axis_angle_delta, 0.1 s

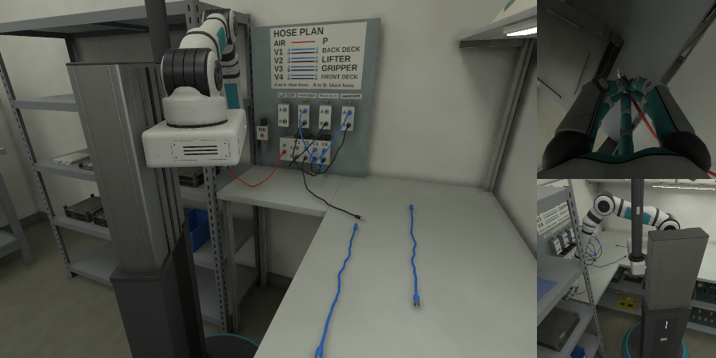R 22 642 71, -33 41 -85, 51 -68 -53, 11, tips 0 -13 146, 13 -4 147, 9 11 147, -9 11 147, -13 -4 147. Base. Camera 224 -713 530, 1 93 -37, 100 -2 -2

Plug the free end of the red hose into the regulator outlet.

position: 1.3 -0.5 1.3; rotation: -0.19 0.47 -0.86 5.6; gripper: 0.0; thumb: 0.0 0.1 0.1; index: -0.1 0.0 0.0; middle: -0.8 -0.3 -0.4; ring: 0.9 -0.1 -0.4; little: 0.0 0.0 0.0
base: 0.0 0.0 0.0
